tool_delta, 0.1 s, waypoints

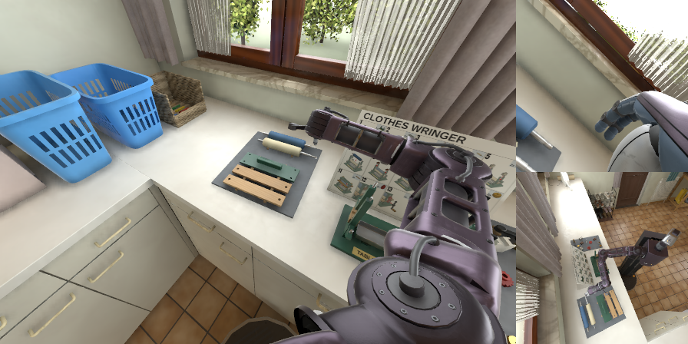R 216 390 556, 16 94 31, 43 -34 83, 49, tips 13 8 104, 20 70 105, 5 71 105, -8 34 55, -18 33 50. Base. Head -28 46. Camera 564, 0 72 69, 100 0 0

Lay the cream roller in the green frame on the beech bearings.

R499500500501501499501t500500500i500500500m500500500r500500500l500500499 B529536500 E501500
